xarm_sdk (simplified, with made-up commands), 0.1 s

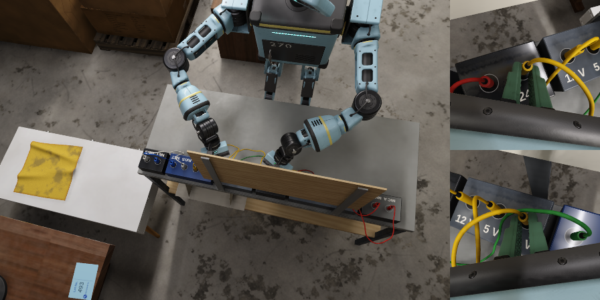R 652 -205 93, 56 33 -76, 50 -87 -1, 11. L 655 -3 88, 56 -34 -76, -51 -86 0, 12. Base. Camera 1023 59 1441, -32 -19 -93, -23 97 -11
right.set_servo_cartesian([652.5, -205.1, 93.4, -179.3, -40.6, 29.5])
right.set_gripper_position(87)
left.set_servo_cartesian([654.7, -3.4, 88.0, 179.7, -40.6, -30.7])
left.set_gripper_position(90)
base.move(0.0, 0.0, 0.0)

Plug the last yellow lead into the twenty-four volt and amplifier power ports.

right.set_servo_cartesian([652.7, -205.4, 87.4, -179.3, -40.6, 29.6])
right.set_gripper_position(0)
left.set_servo_cartesian([655.2, -3.5, 82.4, 179.8, -40.6, -30.7])
left.set_gripper_position(1)
base.move(0.0, 0.1, 0.0)
